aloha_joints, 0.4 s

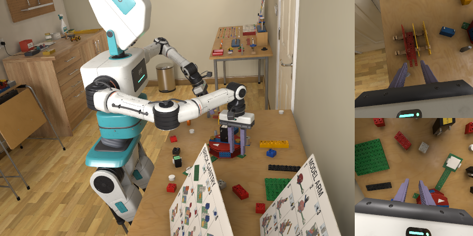R joints 83 26 -85 72 -96 90 157, 559 -156 900, 0 0 -100, -93 36 0, 35. L joints 96 82 -117 129 -123 58 55, 418 335 861, 40 -2 -92, -5 -100 0, 46. Torso joints 364. Base. Camera 589 -1322 1607, -20 88 -42, 98 17 -10
[1.675, 1.429, -2.036, 2.260, -2.144, 1.017, 0.959, 0.36, 1.456, 0.450, -1.478, 1.257, -1.681, 1.579, 2.741, 0.27, 0.364, 0.000, 0.000, 0.000]

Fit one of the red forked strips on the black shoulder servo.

[1.643, 1.419, -2.048, 2.243, -2.187, 0.983, 0.986, 0.36, 1.456, 0.450, -1.479, 1.257, -1.681, 1.579, 2.741, 0.27, 0.364, 0.000, 0.000, 0.000]
